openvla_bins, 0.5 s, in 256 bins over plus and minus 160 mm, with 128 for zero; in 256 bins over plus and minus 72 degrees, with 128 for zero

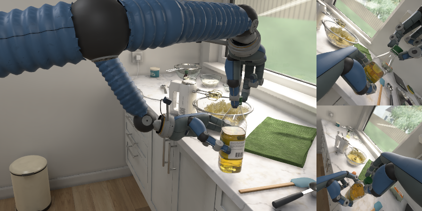R 269 -29 1011, 4 90 44, 48 -40 78, 30, tips 27 42 198, 42 99 200, 11 97 199, -18 65 107. L 255 131 1072, 80 50 -34, -52 27 -81, 78, tips 26 -23 198, 42 -126 200, 11 -128 199, -19 -69 90. Camera 580, 2 -94 -33

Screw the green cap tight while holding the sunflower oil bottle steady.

127 129 128 127 169 142 18 129 147 123 127 120 126 127 120 124 128 128 124 128 128 128 128 128 128 106 128 128 128 128 128 128 128 128 128 128 128 128
